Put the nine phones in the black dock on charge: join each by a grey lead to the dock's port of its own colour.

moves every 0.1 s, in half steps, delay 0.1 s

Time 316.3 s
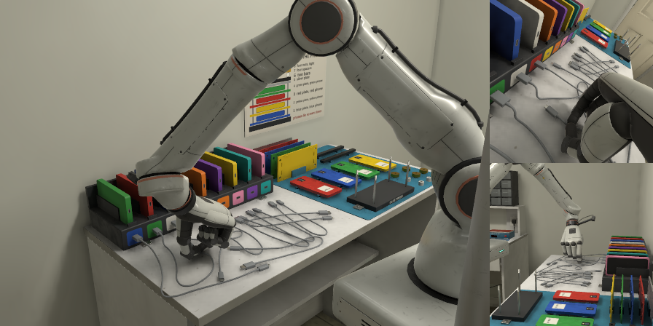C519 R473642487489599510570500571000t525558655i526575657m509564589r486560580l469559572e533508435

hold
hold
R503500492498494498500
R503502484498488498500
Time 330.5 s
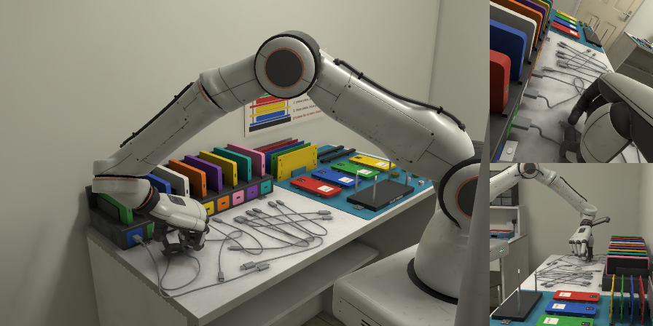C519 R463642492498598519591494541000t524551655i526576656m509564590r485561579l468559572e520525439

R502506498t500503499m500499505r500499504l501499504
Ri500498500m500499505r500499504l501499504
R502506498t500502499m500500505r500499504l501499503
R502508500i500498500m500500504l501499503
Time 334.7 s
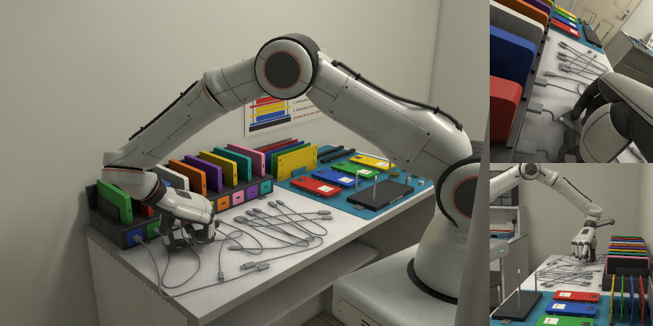C519 R467643499500599513593495538008t524546655i525588656m509562605r486557593l469555585e521527445

hold
R504504500500502500500t500502500i500497500
R502504500500512500500t500504500i500495500
R500504500500522498500
R500504502500526498500i501495500
R500502504500524500500t501502501i501495500
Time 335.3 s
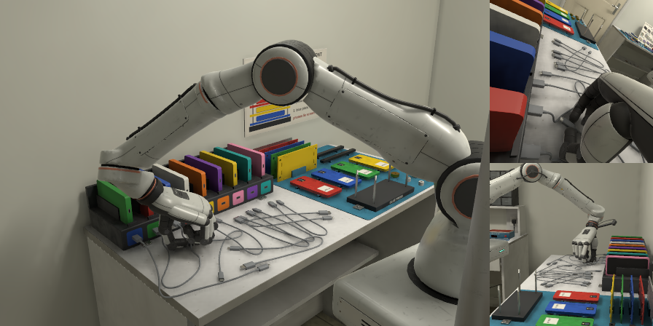C519 R467643499502599513596495527002t523550654i525584657m509562605r486557593l469555585e520530446

R502502504500514500500i501495500
R502502500500506500500t501497501i500499500
R502504500t501499500i500498499m500500499l501500499
Rt501502499i500496498m500500496r500500496l501501497
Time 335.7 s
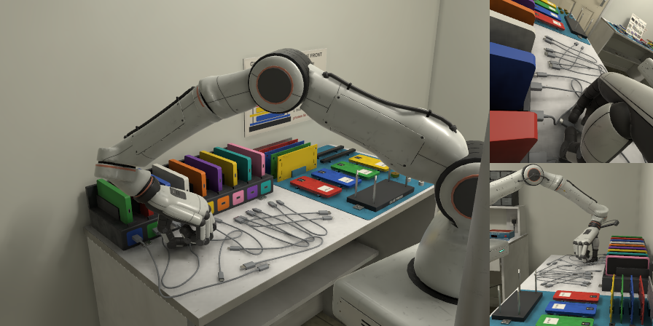C519 R466643499503599513598495519000t524550654i526581657m509562605r486557593l469555585e518533448

Rt501504498i501495497m500500495l501501496
Rt501504499m500500495r500500496l501501496
Rt501505499i501495498m500500496r500500496l501501496
Rm500500496r500501496
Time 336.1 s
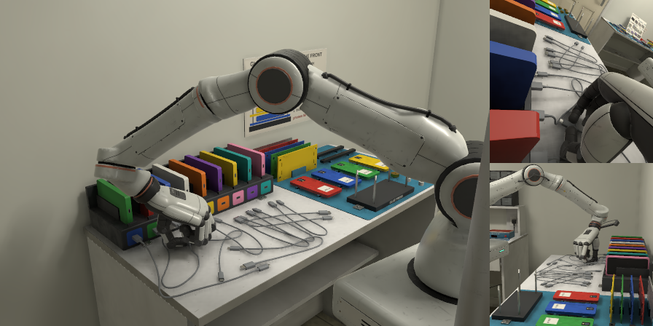C519 R466643500503599513598495519000t524551653i526579656m509562599r486557589l470556580e518534448

R504500498m500500496r500501496l500501497
R504496498m500500496r500501496l500501497
R504488498m500500496r500501496l500501497
R498464498500494498500t501506498m500500496r500501496l500501497
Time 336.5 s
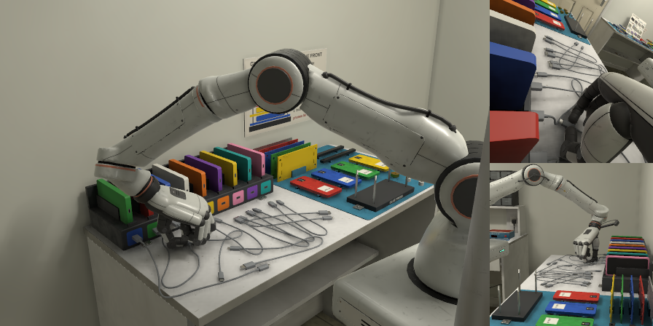C519 R466643500503599513598495519000t524551654i526579656m509562594r486558584l469558576e518533448

R490436497502488496500
R474418496504482496500i500494498m500501497r499502498l500501498
R460414493504478498500
R446414492504476500500
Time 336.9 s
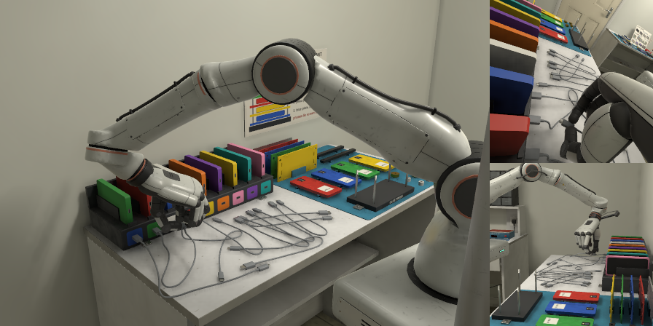C519 R462629499503599515595492529000t524551654i526579657m509563590r486560580l469559573e520529445

R436420493504476500500
R428428494506476502500
R422438500506476504500
R415448507506472504500
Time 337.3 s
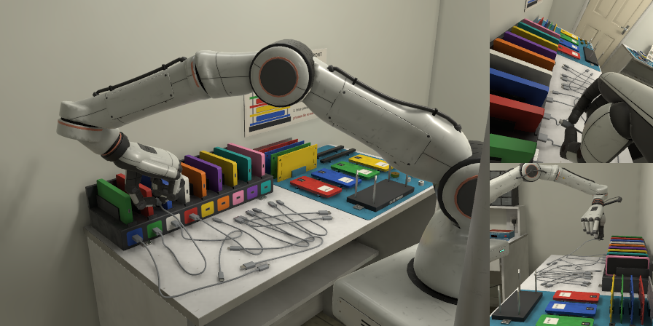C519 R448613498500598518589492545000t524551654i526579657m509563589r485560580l469559573e519529441

R414458517506470504500
R428478524506472502500
R448494528506478502500
R470500520
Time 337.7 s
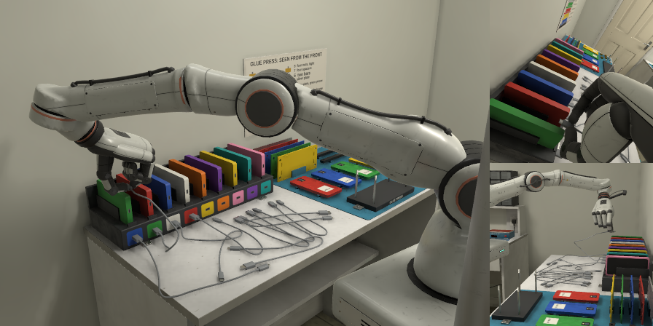C519 R431606502495598520578491561000t524551654i526579657m509563589r485560580l469559573e513541440

R489498507504496502500
hold
hold
hold
